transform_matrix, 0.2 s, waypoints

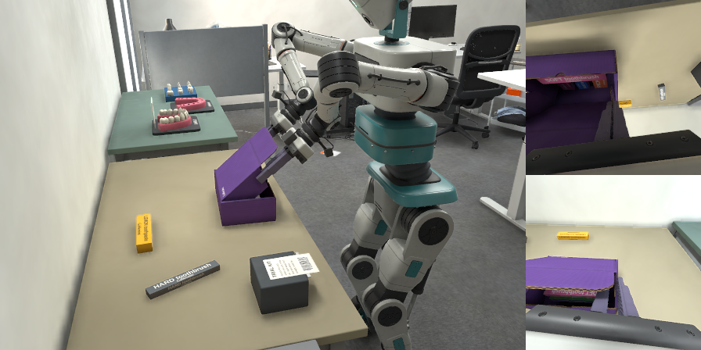R 486 -127 945, 76 2 -65, -4 -100 -7, 16. L 482 96 946, 76 1 -65, -7 100 -6, 2. Base. Camera 640 1265 1482, -13 -90 -41, -99 15 -3
right matrix: 0.649 -0.039 0.760 0.486 -0.080 -0.997 0.017 -0.127 0.757 -0.072 -0.650 0.945; gripper: 0.016
left matrix: -0.643 -0.070 0.763 0.482 -0.092 0.996 0.013 0.096 -0.760 -0.062 -0.646 0.946; gripper: 0.002
base: 0.000 0.000 0.000

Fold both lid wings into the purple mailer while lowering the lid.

right matrix: 0.644 -0.040 0.764 0.485 -0.077 -0.997 0.013 -0.127 0.761 -0.067 -0.645 0.942; gripper: 0.018
left matrix: -0.639 -0.065 0.767 0.479 -0.094 0.996 0.007 0.095 -0.764 -0.067 -0.642 0.942; gripper: 0.000
